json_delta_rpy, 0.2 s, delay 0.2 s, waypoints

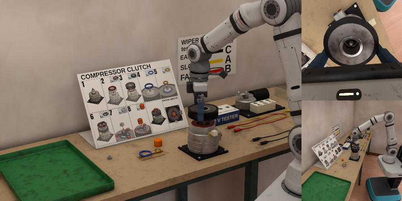R 509 -93 155, 1 1 -100, -60 80 1, 110. Base. Camera -374 1388 781, 57 -76 -32, -81 -59 -3

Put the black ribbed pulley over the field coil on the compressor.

{"arm": {"position": {"x": -0.1, "y": 0.4, "z": -4.3}, "rotation": {"roll": -0.2, "pitch": 0.1, "yaw": 0.0}, "grip": 0.91}, "base": {"forward": 0.3, "left": 0.0, "turn_left": 0.0}}
